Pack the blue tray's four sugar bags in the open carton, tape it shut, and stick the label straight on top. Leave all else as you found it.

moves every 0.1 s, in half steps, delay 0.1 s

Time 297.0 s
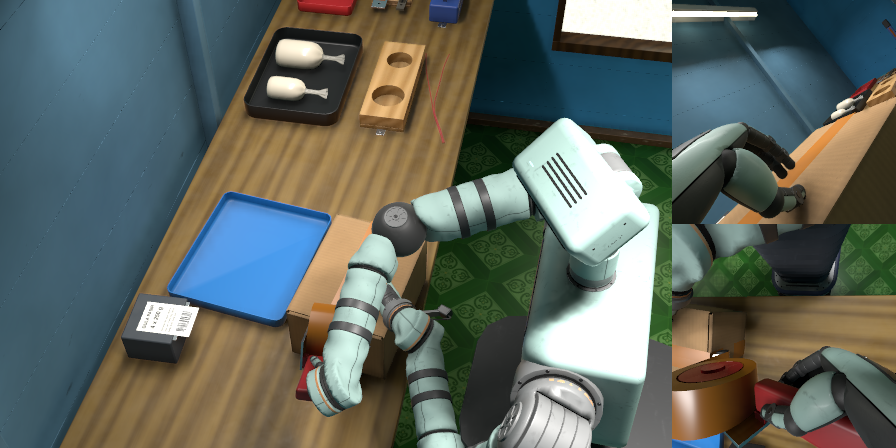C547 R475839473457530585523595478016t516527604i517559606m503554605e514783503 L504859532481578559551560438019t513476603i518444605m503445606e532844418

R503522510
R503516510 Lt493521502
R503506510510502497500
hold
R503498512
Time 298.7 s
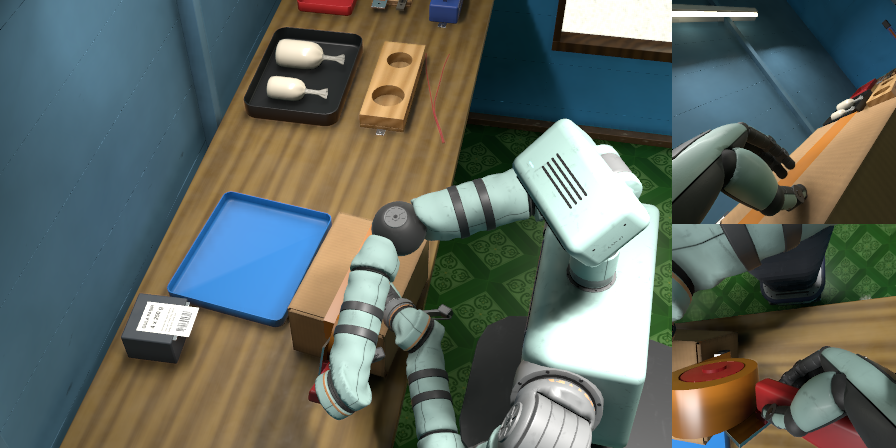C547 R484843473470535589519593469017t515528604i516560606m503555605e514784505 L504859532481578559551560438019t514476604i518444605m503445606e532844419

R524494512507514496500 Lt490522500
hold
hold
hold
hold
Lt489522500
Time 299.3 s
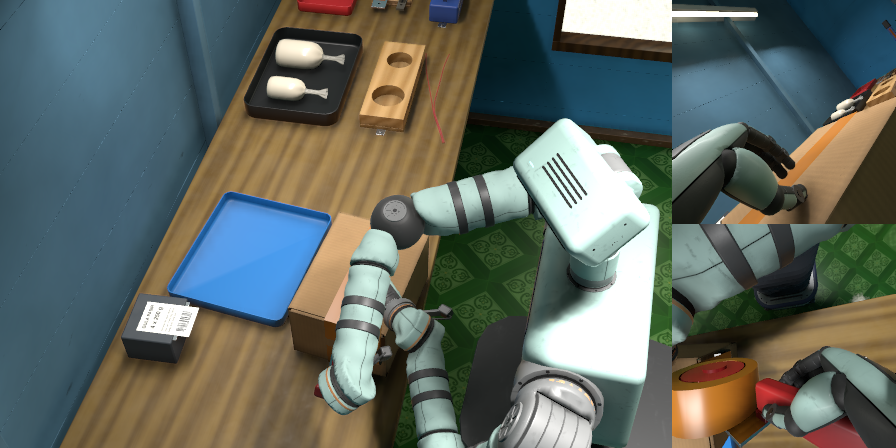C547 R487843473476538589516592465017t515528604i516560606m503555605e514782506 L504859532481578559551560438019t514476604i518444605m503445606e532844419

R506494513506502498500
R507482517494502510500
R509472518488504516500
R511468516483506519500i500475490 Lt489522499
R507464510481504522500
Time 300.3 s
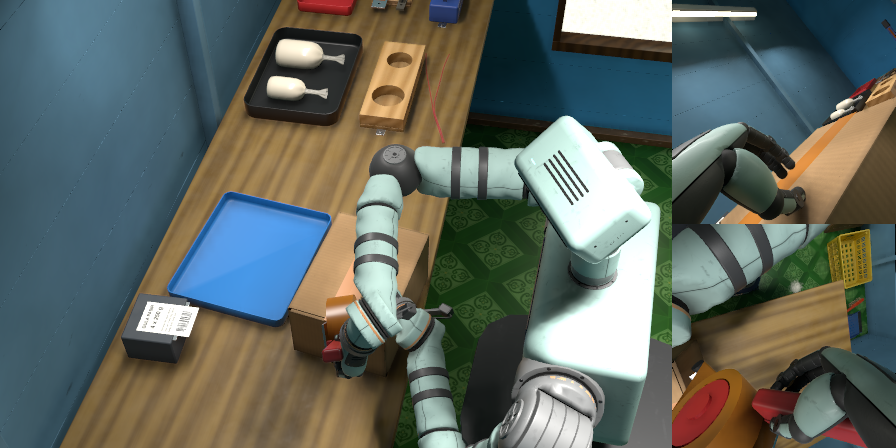C547 R488824474469559574486574435016t503524603i520551604m504555605e514772527 L504859532481578559551559438020t512477603i518444605m503445606e532844418

R491418476479510512500t507526491i497484493 Lt492519501
R497458488
R499488498t508526490i500482492e499500498 Lt492519501
hold
hold
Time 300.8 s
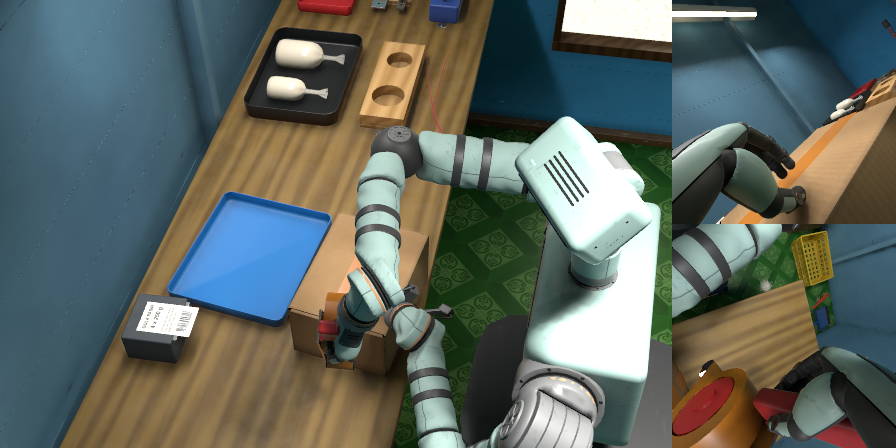C547 R486812470468566567478564426017t505524604i516553604m503554605e514764529 L504859532481578559551560438019t512476604i518444605m503445606e532844418

R481480535t507527490 L497496497500500500500t492522501i500498501m500498500
R462462571 L499482496i500498500
R457458585t506527489 L500468494500498500500t494520500
R461462582501502502500 L498462484498494501500t497513499
R467472567497510503500 L492468457499486502500t503497500
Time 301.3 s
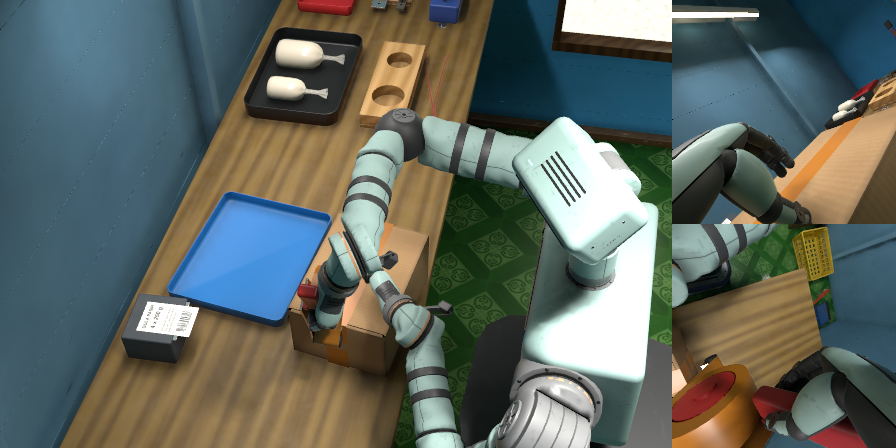C547 R478805485468567567478564426017t508524604i516553605m504553605e517763539 L504854531480578559552559438039t506495605i518443605m503443606e531844418

R473482553491518505500t506528489 L487480431497476505500t506486500e535520463
R479496537482530509500 L484486419498470507500t506484500e544522458
R483508530476538511500 L480490414498470507500t504488499
R485512527476542511500e514530529 L479492417497470505500
R485516527474542511500e516532529 L477492419497470505500
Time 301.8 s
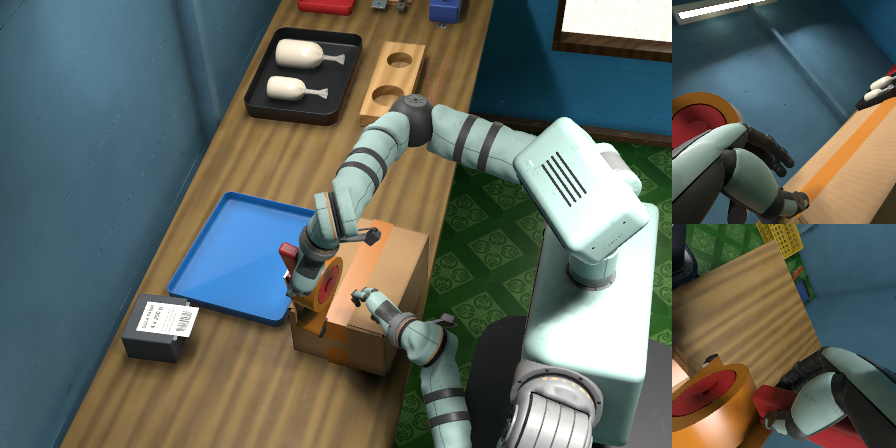C547 R472804497478575563458551425017t510524604i516554605m504553605e522766551 L499850514466578552561561449027t511482605i518442605m503443606e541848408

R487516527474542511500t506528489i500480492 L470496421497474505500t501499500
R489516528474540511500 L462498423497478505500
R487516529472540512500 L458502425497482503500
R485514529472542512500 L454502426499484502500e499500459
R486514531472542512500 L455502428499482504500e495498460
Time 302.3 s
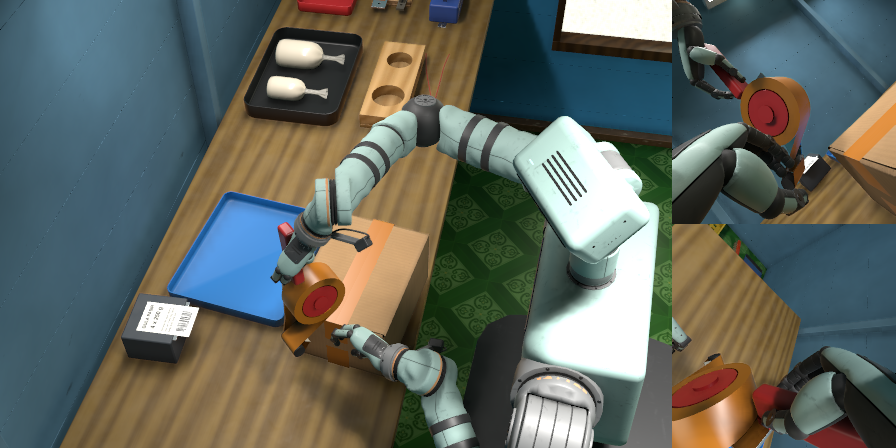C547 R467811506492589545423523441017t512524605i515554605m504552605e528774560 L488850490452578540569562462024t512479604i518442605m503443606e549850397

R486516533473540514500 L455502428497482505500
R487514535473538514500 L455500428497484503500
R487514537471538514500 L457500429499484502500
R488516539471540514500 L457502429499484504500
R488516539471540514500 L455502428499484502500e497492468
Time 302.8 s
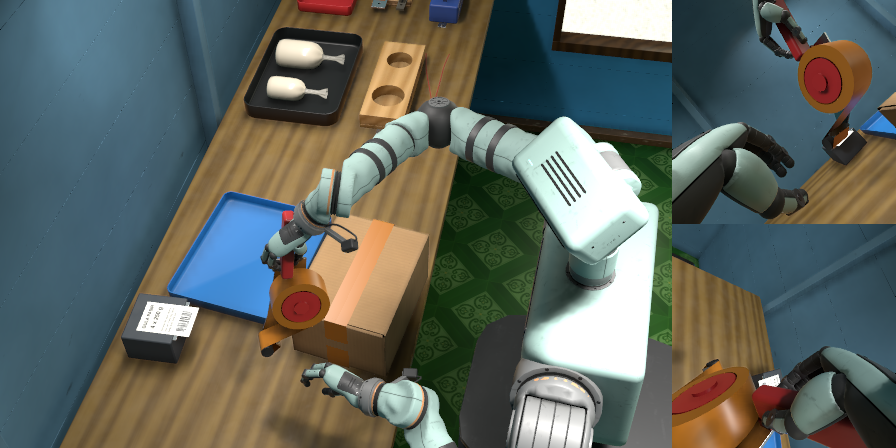C547 R463817515493598521404499472017t511524605i515554605m504552605e536782568 L475851470444577531572563473024t512479604i518442605m503443606e549849386

R489516541469538515500 L455502428499482502500e493492469
R491518542469536515500 L455502429497482505500e494492473
R492518546469536517500 L455502429497484505500
R493516548469536517500 L457500429499484502500
R493518550467536517500 L457500429499484502500
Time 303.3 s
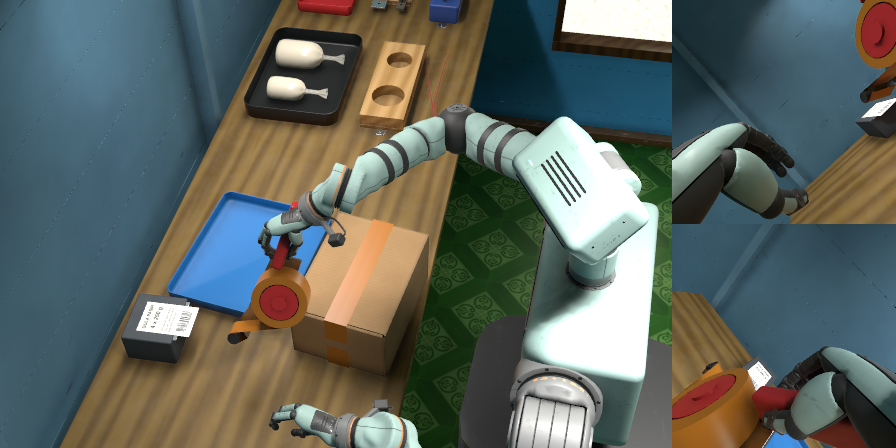C547 R459822525483599498402483506017t511524605i515553605m504552605e546792574 L462852452439576522574565482024t512479604i518442605m503443606e548847377

R494518552466536520500 L457502427497484503500e492492479
R496520553466534520500 L455502428497482503500e490492480
R499520556466532520500 L455502429499482504500e489492482
R500522560465530522500 L455500429499484504500e489492484
R503524563463530523500 L455500428499484502500e488492487
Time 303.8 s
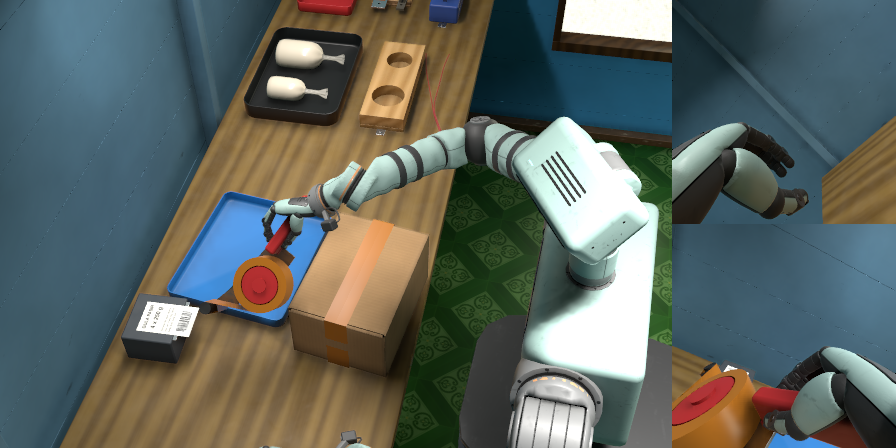C547 R456828540462589476414475544017t509524605i515553605m504552605e558803577 L449853432434574511574567492024t512479604i518442605m503443606e546844371

R508526564462528521500 L457500429499484502500e487492491
R511528568460526522500t508528489m500492497 L457502429497484503500e485492492
R516532572458524522500 L455502428497484503500e483492492
R521536575456520521500 L455500429499484504500e482494495
R526540578453516517500 L455500429499482504500e479494498
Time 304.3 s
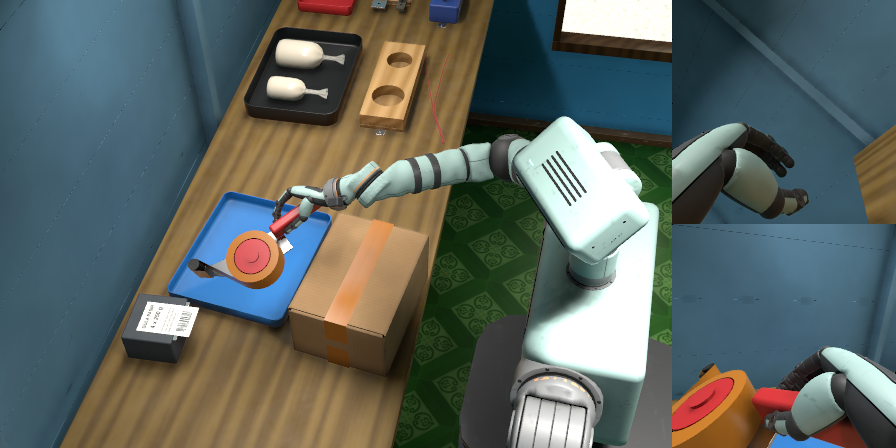C547 R458838560436564458435484574017t508523604i515553604m503553605e572814576 L435854410431573499573569503024t512479604i518442605m503443606e543842367

R529540573456514512500t510529488 L455500428497482503500
R521522544471508508500 L455500428499484502500
R508504514 L459502435499486502500
L476500459499490502500
L493498483
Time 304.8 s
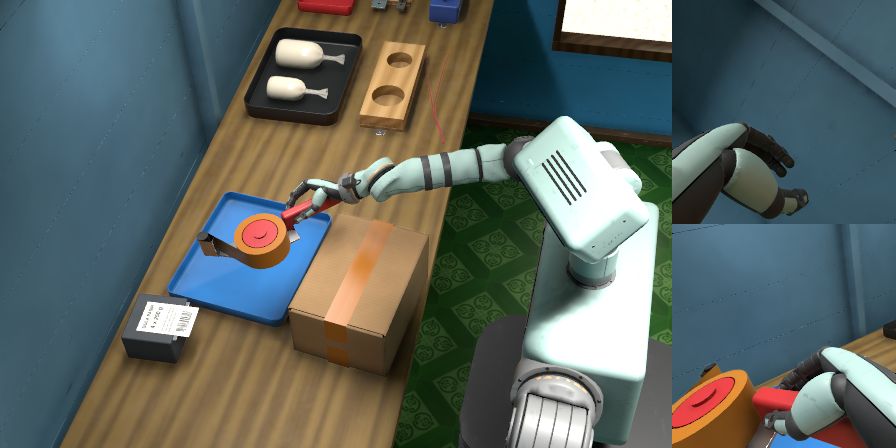C547 R462845573428547449442500581017t509523605i515553605m503553605e580817577 L423855393430571489570570512024t512479604i518442605m503443606e537840366

hold
hold
hold
hold
R501492498497500503500
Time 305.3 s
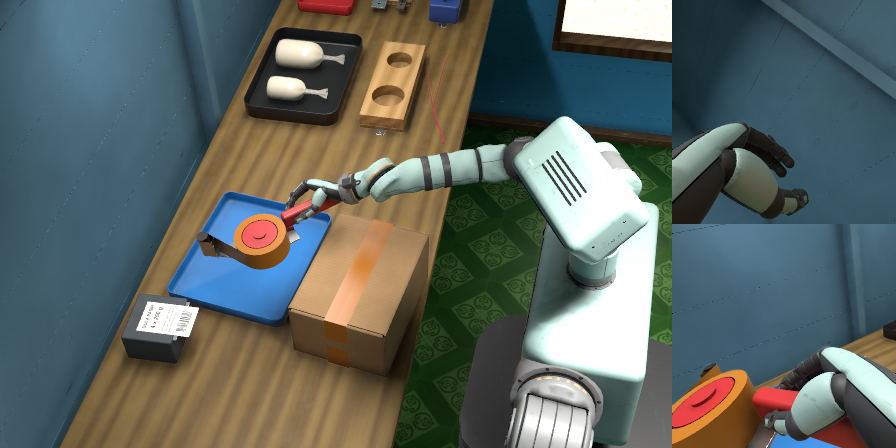C547 R462845573428548449442500581017t509523605i515553605m503553605e580817577 L422855391430570487569571513024t512479604i518442605m503443606e536840367

hold
hold
R504494499t511529488
hold
hold
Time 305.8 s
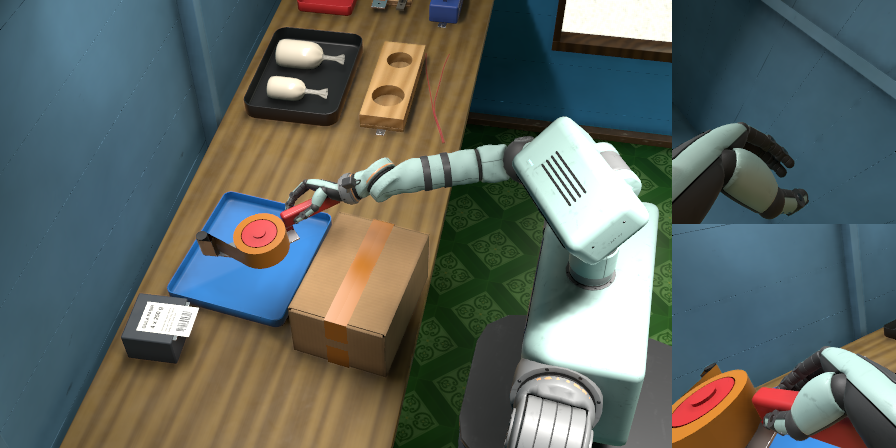C547 R462844573428547448442500581017t509523605i515553605m503553605e580817577 L422855391430571487569571513024t512479604i518442605m503443606e536840367

B501499497
B502496488
B504492475
B507488462
B509484451
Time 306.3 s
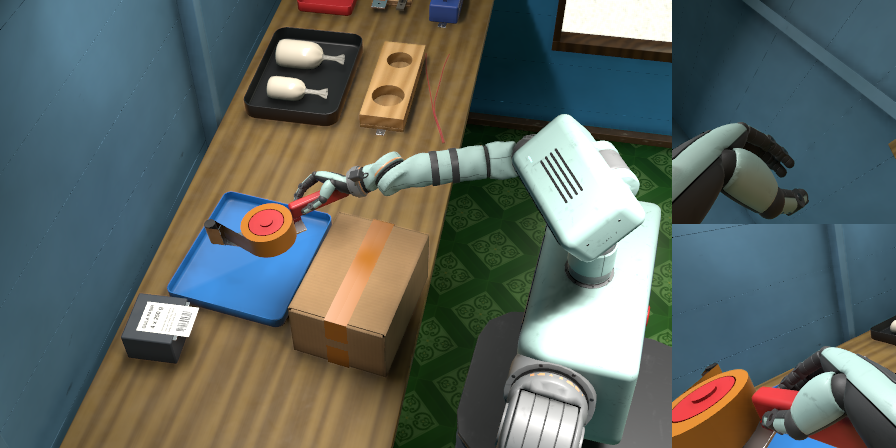C547 R468844581426547453446500584017t511523605i515553605m503552605e585817578 L418856401430571491570571509024t512479604i518442605m503443606e532840371

B510481442
B510478435
B511476430
B512476426
B512476426
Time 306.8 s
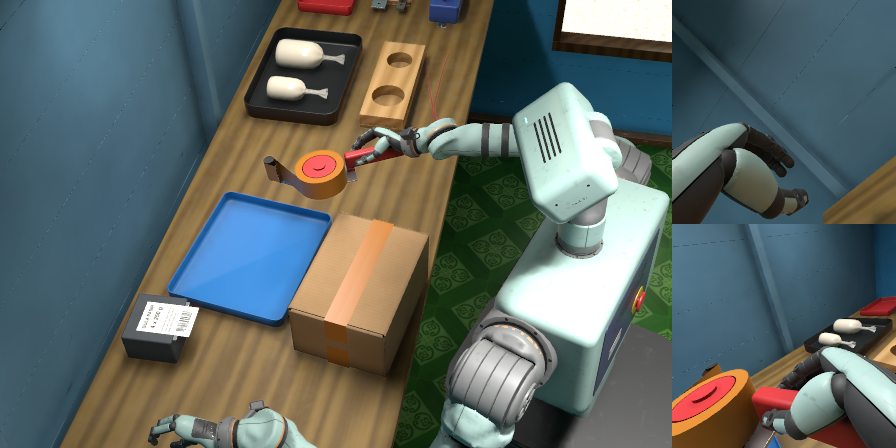C547 R495844614417547469465500594017t511523605i515553605m503552605e611817587 L409856449429571506570571494024t512479604i518442605m503443606e513840396

B512476428
B511478433
B510481440
B509483448
B507486459
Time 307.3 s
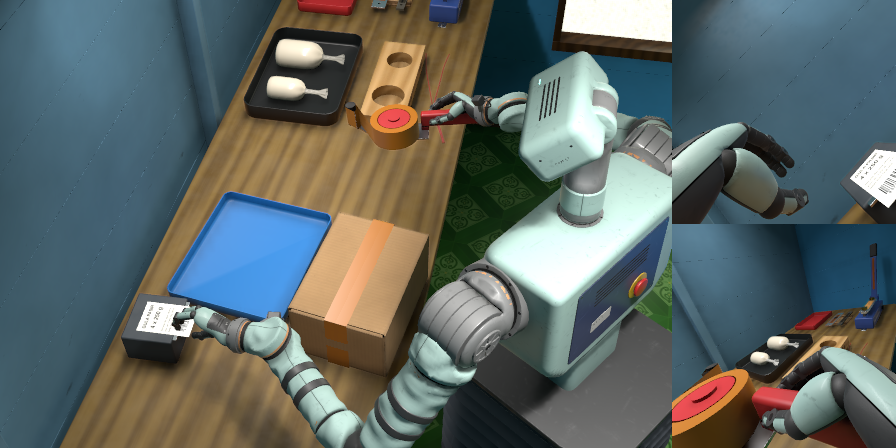C547 R539845645412547492491500600016t511524605i515553605m503552605e644817588 L412855509433571524566571476024t512479604i518442605m503443606e499840430

B505491471
B503495484
hold
hold
hold
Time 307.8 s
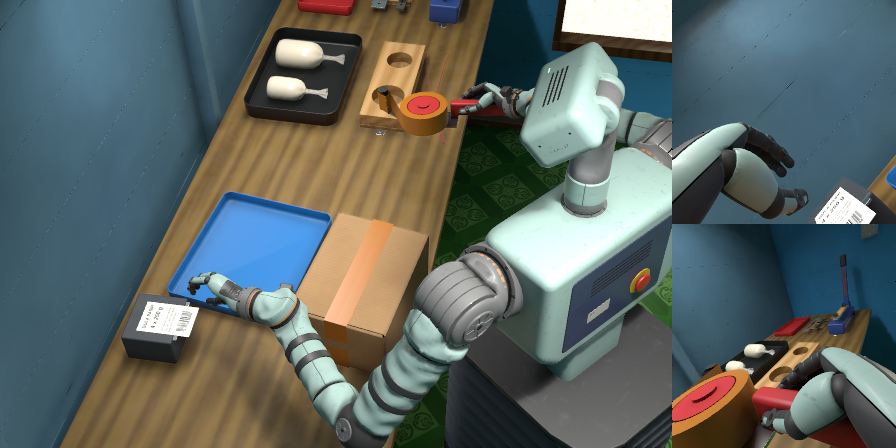C547 R557844653412547501501500600016t511524605i515553605m503552605e655817586 L418855530436571530564571470024t512479604i518442605m503443606e496840443

hold
hold
L481516505504500507500
L461538511506500515500
L469552509507500517500
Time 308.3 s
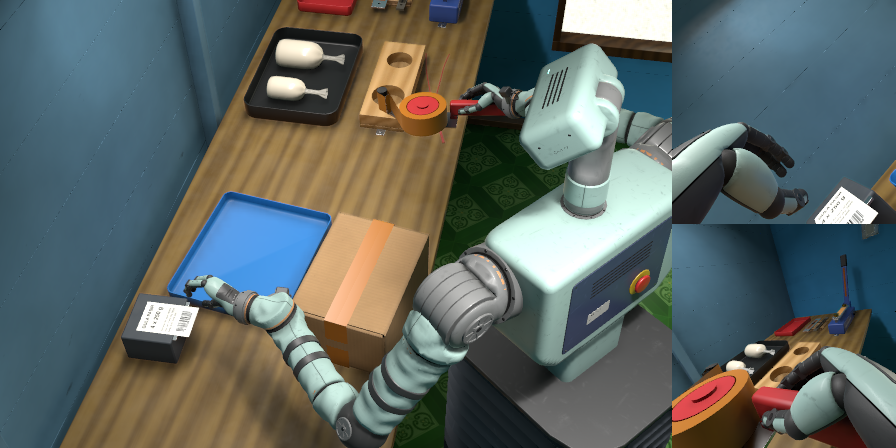C547 R557844653412547500501500600016t511524605i515553605m503552605e655817586 L414858530433567532561574471024t512479604i518442605m503443606e496840445

L486562502506500513500e508508537
L498566499505500511500e497500528
L501564498505500511500
L501548498
L499532498
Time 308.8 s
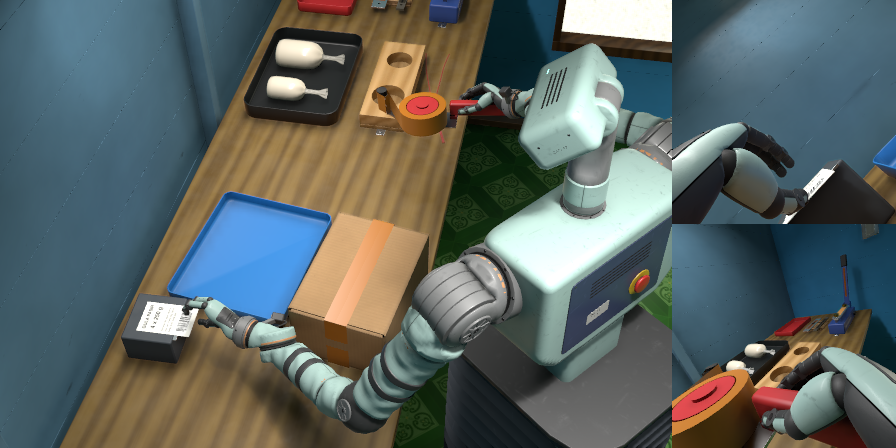C547 R557844653412547500501500600016t511524605i515553605m503552605e655817586 L411876531426558535552582475024t512479604i518442605m503443606e497842454

Rt507529488m500493497 L494520500
L486510502
L480502502
L480498502
L487498499
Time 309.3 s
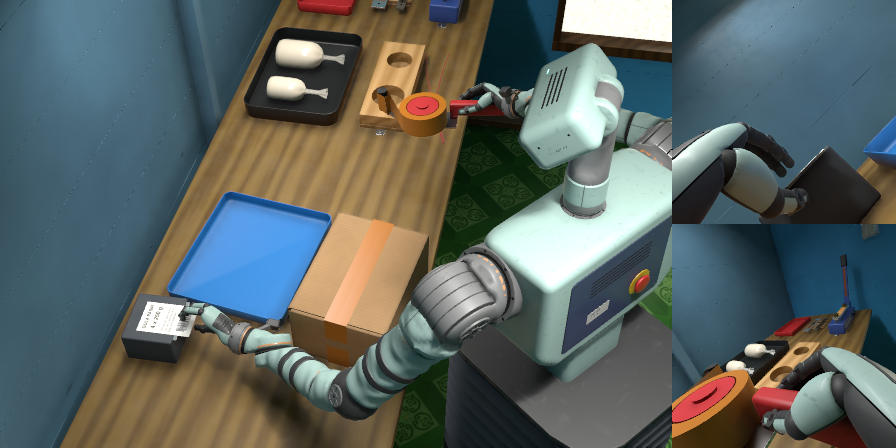C547 R557844653412547500501500600016t511524605i514553605m502552605e655817586 L407880532426557535552582475024t512479604i518442605m503443606e493840460

hold
hold
Lt500498500i500502500m500504499
Lt500495500i500504500m500506499
hold
Lt500496500i500504500m500505500
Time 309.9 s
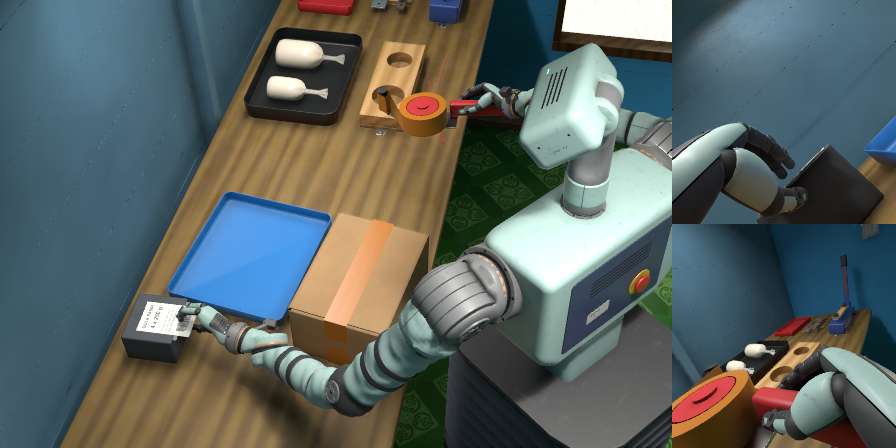C547 R557844653412547500501500600016t511524605i514553605m502552605e655817586 L406880532426558535552582475018t513477604i518445605m503447605e492839461

Lt500496500i500504500m500504500
Lt500496500i500504500m500504500
Lt500496500i500504500m500505500
Lt500496500i500504500m500505500
Lt500496500i500504500m500505500
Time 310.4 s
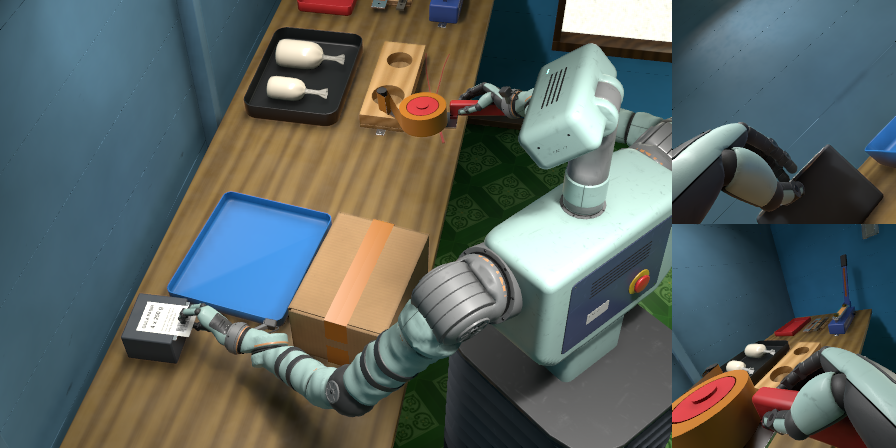C547 R557844653412547500501500600016t511524605i514553605m502552605e655817586 L406880532426558535552582475007t513471604i518450605m503453605e492839461

Lt500496500i500504500m500500499
Lt500495500i500505500m500500499
Lt500499500i500505500
L499498498t500495498i500502499m500503499
Lt501488496i499506497m500505499
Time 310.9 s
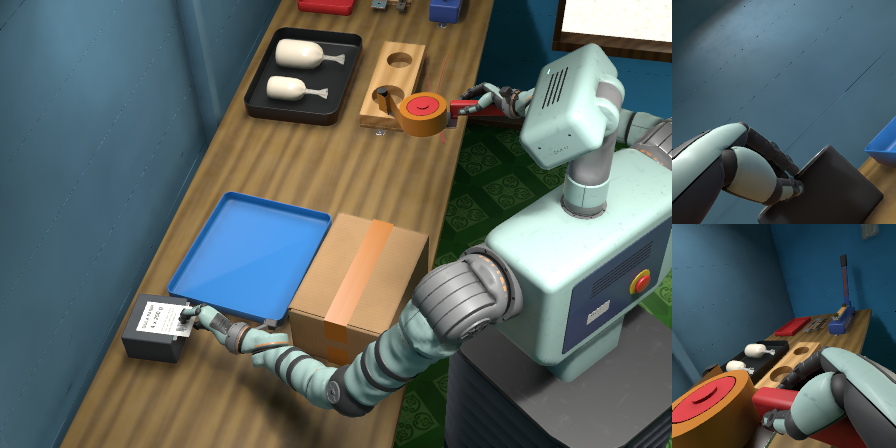C547 R557844653412547500501500600016t511524605i514553605m502552605e655817586 L406880532426558535552582475004t513470605i518454606m503453605e492839461

Lt502482493i499509495m500506498
Lm501507497
Lt502487494i499510495
Lt502489495i499511495m501508496
hold
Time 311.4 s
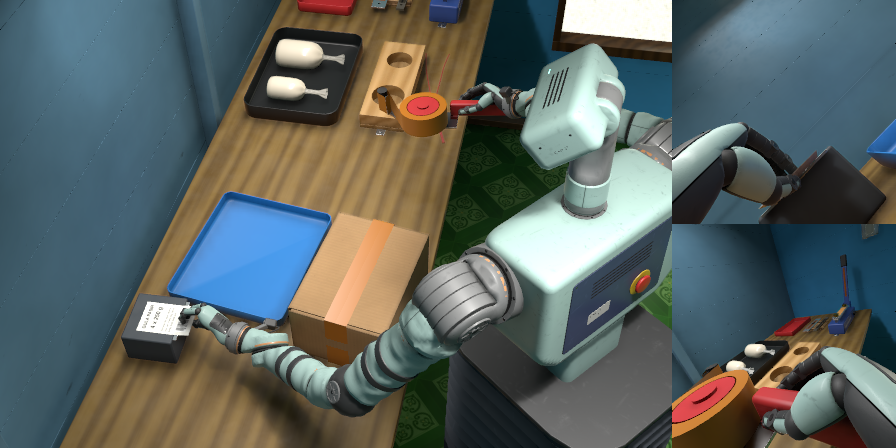C547 R557844653412547500501500600016t511524605i514553605m502552605e655817586 L406880532426557535551582475000t513465603i518454605m504453605e492839461

Lt501489496
Li499510496
L503500497
L513496496
L525488493
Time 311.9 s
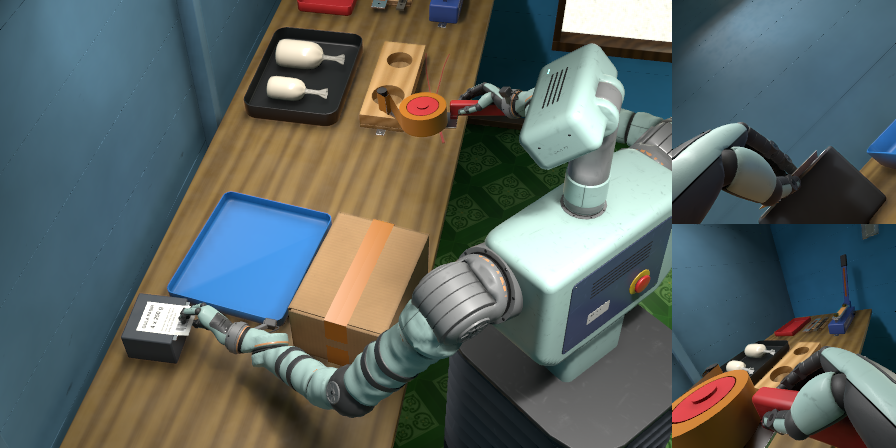C547 R557844653412547500501500600016t511524605i514553605m502552605e655817586 L406880532426557535551582475000t513465603i517454605m504454605e492839461

L531474491
L529460492
L517448495
L508440498
L503434497
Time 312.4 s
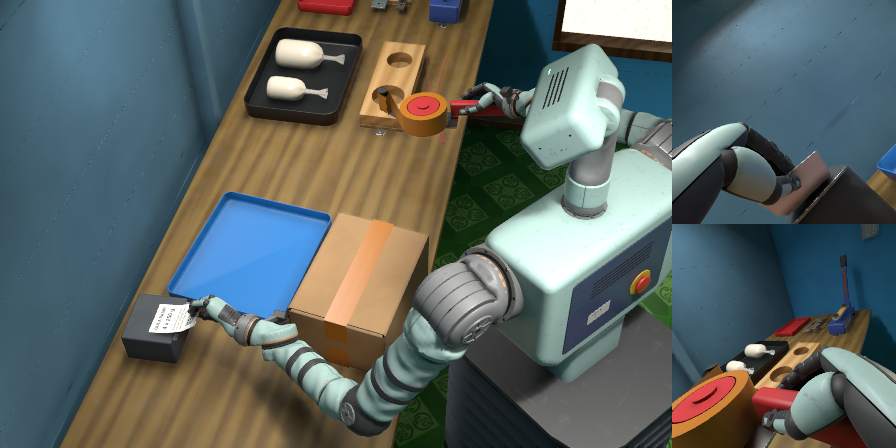C547 R557844653412547501501500600016t511524605i514553605m502552605e655817586 L412870531426558534552582475000t513465603i517456604m504457604e498842453

L505428496
L517420495
L531412493
L539408491e503498468
L545412491501502502500e498494469
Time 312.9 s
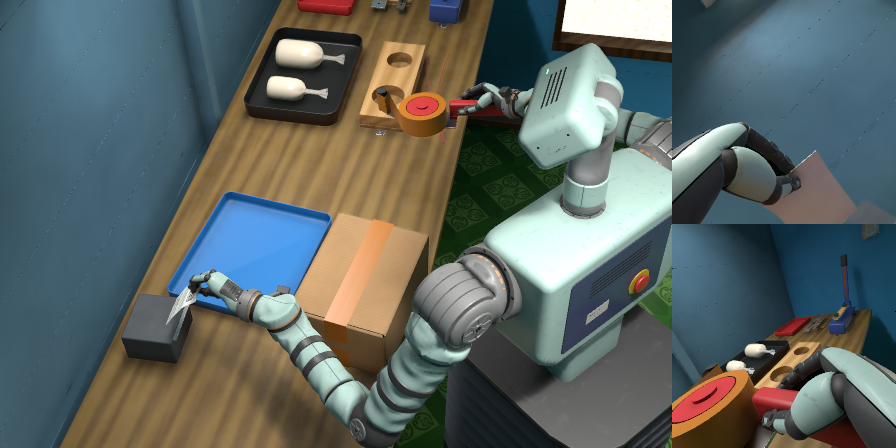C547 R556844653412547500501500600016t511524605i514553605m502552605e655817586 L416852530426558535552581475000t513465603i517456604m504457604e502844447

L554428501502506499500e502496477
L564446513503510497500e506500484
L576468526503516497500e510502491
L585484536503522495500
L588490540504524493500
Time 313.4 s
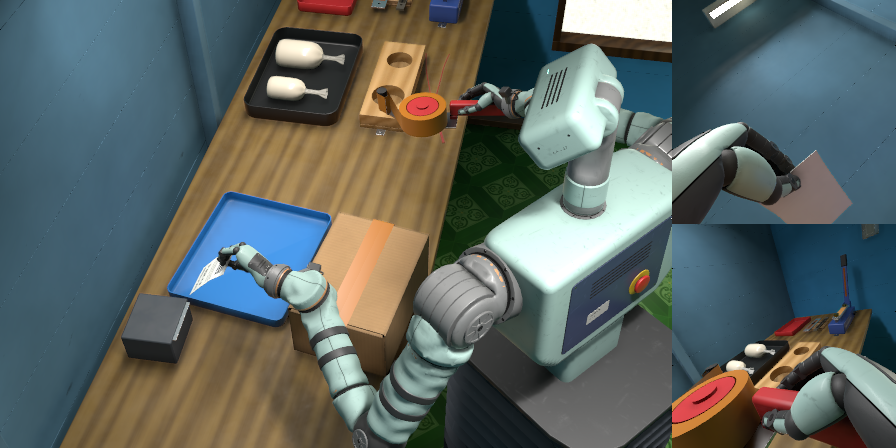C547 R556844653412547500501500600016t511524605i514553605m502552605e655817586 L435835534431559543551581471000t513465603i517456604m504457604e503843441

L590492539504522493500
L590492539505522495500e511506503
L588492540505524495500
L588494540504524493500
L589492542504524493500
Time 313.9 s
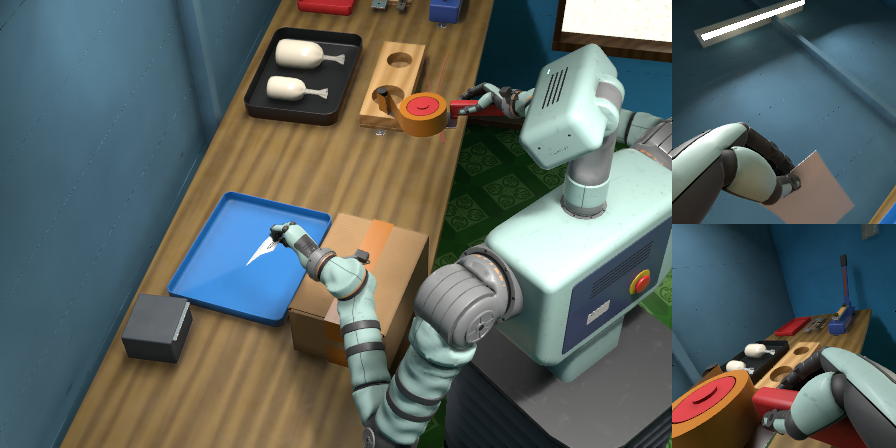C547 R557844653412547500501500600016t511524605i514553605m502552605e655817586 L460833546446561558549579463000t513465603i517456604m504457604e507845441

L589490542504524493500e505504517
L588492540502524493500e503504518
L588492540504524493500e506506523
L588492540504524493500e508506527
L588492540504524493500t500490496i500509496e508506529
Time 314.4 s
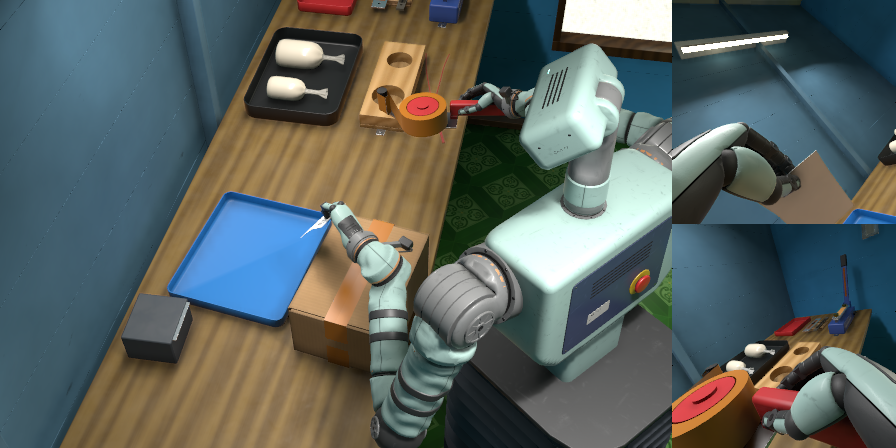C547 R557844653412547500501500600016t511524605i514553605m502552605e655817586 L483831558462562569546577456000t513465603i517456604m504457604e511847447

L583492537505522495500e508504529
L550494521503514497500
L516496504
hold
hold
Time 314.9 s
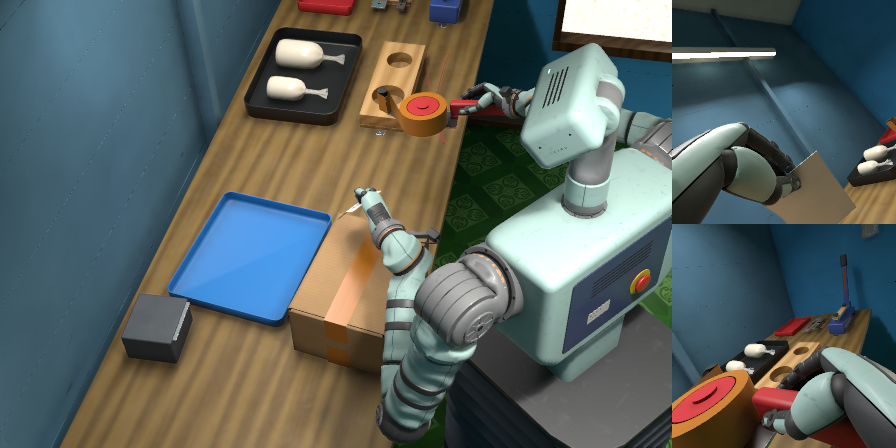C547 R557844653412547500501500600016t511524605i514553605m502552605e655817586 L500830566475561575542577451000t513465603i518456604m504457604e513848452

hold
hold
B500498503
B500492513
B500483527
B500475541
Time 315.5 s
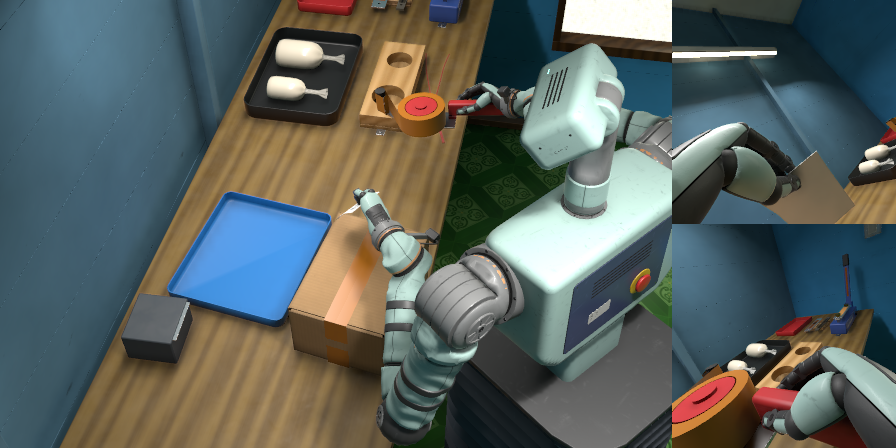C547 R555844653412547499499500600016t510524605i514553605m502552605e654817589 L499830565474561575543577452000t513465603i518456604m504457604e514848452

L507496504498500501500 B500468552
B500462562
B500458568
B501456571
B501456571
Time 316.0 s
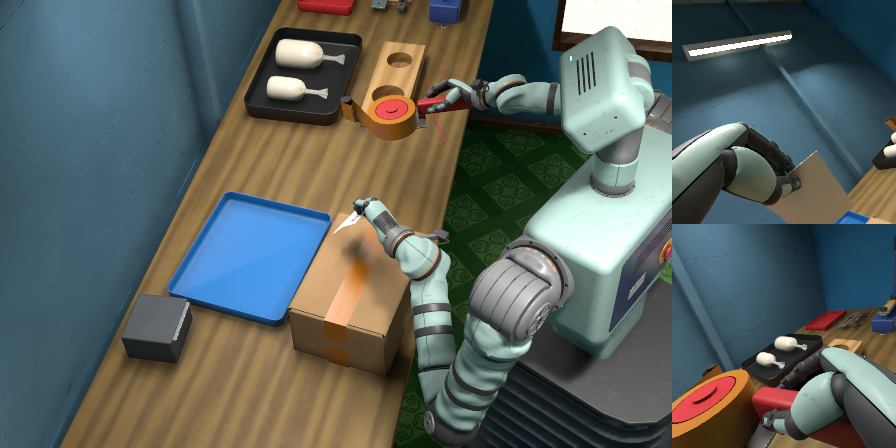C547 R535844656414547481478500598016t510524605i514553605m502552605e646817613 L499830558459562567552576461000t513465603i518456604m504457604e537848450

B501458569
B501462563
Rt509529487m501494497 B500467554
B500473543
B500481531
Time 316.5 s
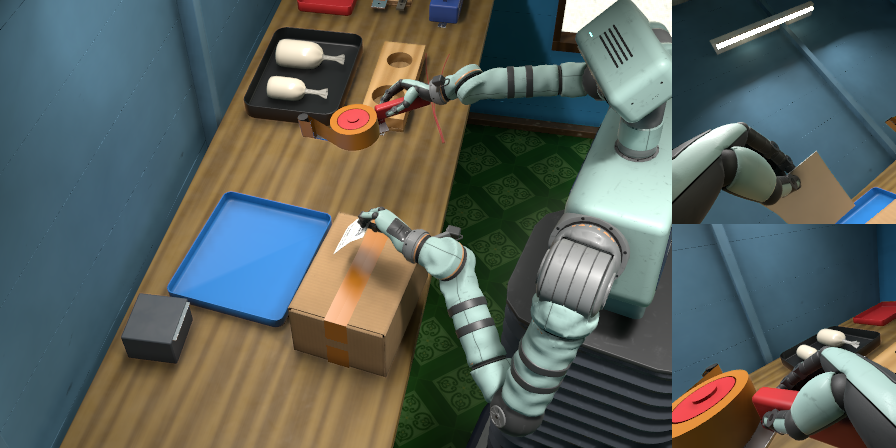C547 R512845654421547460455501589017t511524605i514553605m502552605e629817639 L501830550444562555560576475000t513465603i518456604m504457604e564848454

B500490516
hold
hold
hold
hold
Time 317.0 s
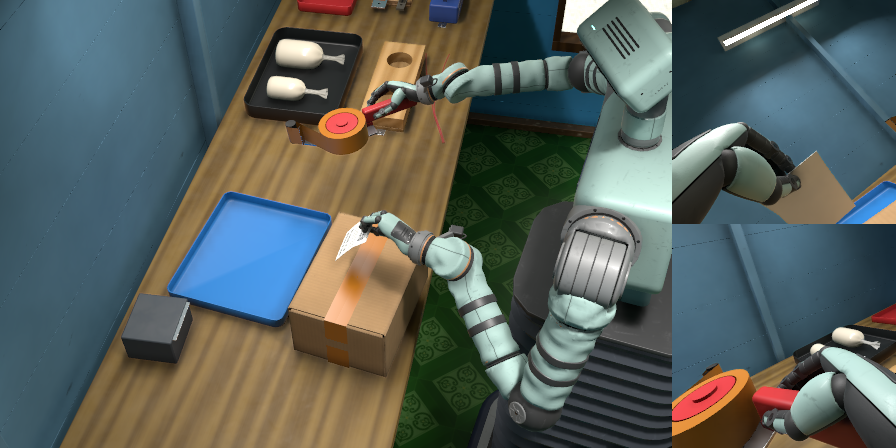C547 R506844652424547455450500586016t511524604i514553605m503553605e624817644 L501830547441562552561576479000t513465603i518456604m504457604e570848456

hold
hold
hold
hold
hold
